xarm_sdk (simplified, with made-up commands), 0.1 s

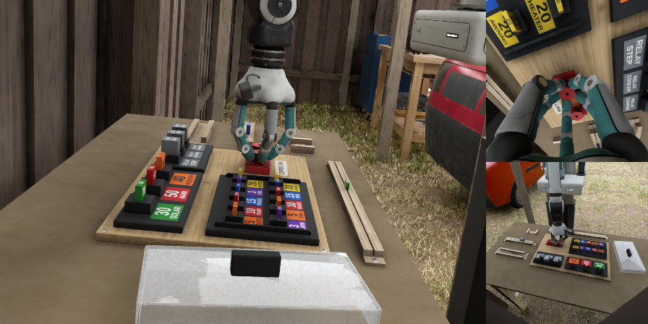R 464 110 908, 0 0 -100, 26 -96 0, 23, tips 0 -18 147, 18 -7 147, 12 17 146, -12 16 146, -18 -6 146. Base. Camera 518 1090 1153, -3 -96 -26, -100 0 8
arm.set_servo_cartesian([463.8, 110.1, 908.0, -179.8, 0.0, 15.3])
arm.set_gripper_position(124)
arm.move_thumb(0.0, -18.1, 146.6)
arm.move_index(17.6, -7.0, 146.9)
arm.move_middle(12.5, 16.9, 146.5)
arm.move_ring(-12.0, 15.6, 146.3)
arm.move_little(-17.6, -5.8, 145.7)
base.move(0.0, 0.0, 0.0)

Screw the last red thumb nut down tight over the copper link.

arm.set_servo_cartesian([464.0, 108.9, 909.0, -179.9, 0.1, -11.7])
arm.set_gripper_position(47)
arm.move_thumb(0.0, -4.2, 139.0)
arm.move_index(-0.4, 3.0, 135.0)
arm.move_middle(2.4, 0.2, 135.7)
arm.move_ring(-0.5, 1.0, 135.9)
arm.move_little(-1.6, -2.5, 135.9)
base.move(-0.1, 0.0, 0.0)
